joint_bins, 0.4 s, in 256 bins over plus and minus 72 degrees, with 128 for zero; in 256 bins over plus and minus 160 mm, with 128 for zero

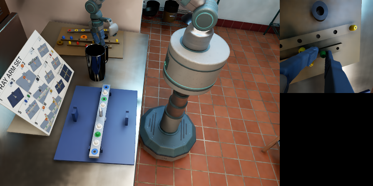R joints 7 56 89 3 45 -79, 593 -57 936, -17 6 -98, -93 33 18, 25. Torso joints 342. Base. Camera 266 1017 1777, 2 -65 -76, -98 -15 10

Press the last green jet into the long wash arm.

128 128 128 128 128 128 25 128 128 128 128
